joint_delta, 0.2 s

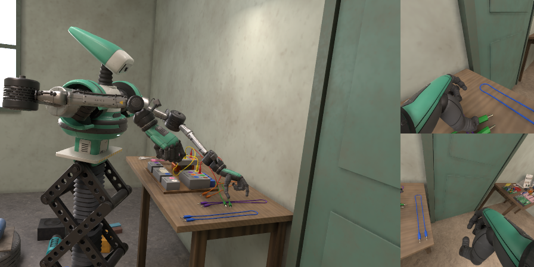R joints 57 104 -50 126 84 -51 51, 427 -354 268, 7 28 -96, 97 -25 -1, 10, tips 17 29 106, 18 65 108, 7 44 74, -10 40 66, -21 39 59. L joints 75 28 -100 71 18 -26 110, 663 48 47, 27 -46 -85, -96 -16 -22, 46, tips 15 -5 122, 15 -89 124, 6 -43 74, -10 -40 66, -21 -39 60. Torso joints 310. Base. Camera 658 -1377 545, -13 98 -16, 98 15 9

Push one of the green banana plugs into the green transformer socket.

R500500500500499501500500t500500500i500501500m500500499r500500500l500500500 L499501500499502502498500t500500500i500500500m500500500r500500499l500500500 B500500500
